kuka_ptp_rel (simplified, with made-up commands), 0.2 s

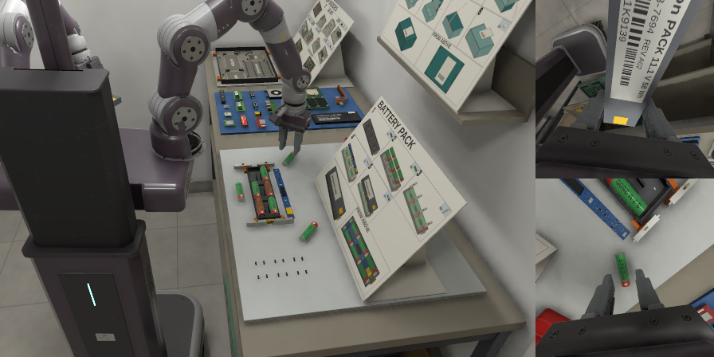R joints 61 12 37 101 1 29 -33, 228 -485 62, 0 0 -100, 47 88 0, 36. L joints 2 31 25 80 22 55 -132, 472 132 87, -15 -31 -94, 90 -43 0, 59. Torso joints 692. Base. Camera -861 -362 781, 79 -4 -61, -3 -100 4

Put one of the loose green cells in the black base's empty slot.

R: PTP_REL {A1 -0.05, A2 -0.20, A3 0.10, A4 0.26, A5 0.00, A6 -0.15, A7 0.05}
L: GRIP(48.8)
